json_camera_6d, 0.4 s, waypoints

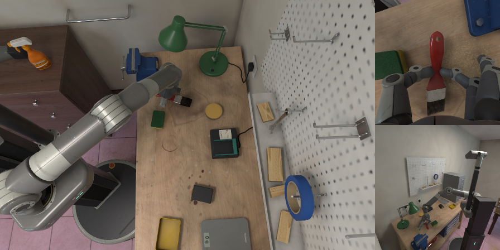R -116 -157 1381, -15 24 96, 30 -92 27, 13, tips 0 -21 157, 30 101 174, 0 15 160, -30 106 171. Camera 1281, -4 -34 -94
{"arm": {"position": [-0.116, -0.157, 1.381], "rotation": [-0.944, -0.325, -0.062, 0.298, -0.915, 0.271], "gripper": 0.013, "thumb": [0.000, -0.021, 0.157], "index": [0.030, 0.101, 0.174], "middle": [0.000, 0.015, 0.160], "ring": [-0.030, 0.106, 0.171]}}

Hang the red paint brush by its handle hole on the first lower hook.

{"arm": {"position": [-0.112, -0.165, 1.311], "rotation": [-0.917, -0.399, 0.011, 0.390, -0.892, 0.227], "gripper": 0.000, "thumb": [0.000, -0.009, 0.150], "index": [0.030, 0.095, 0.176], "middle": [0.000, -0.008, 0.145], "ring": [-0.030, 0.099, 0.175]}}
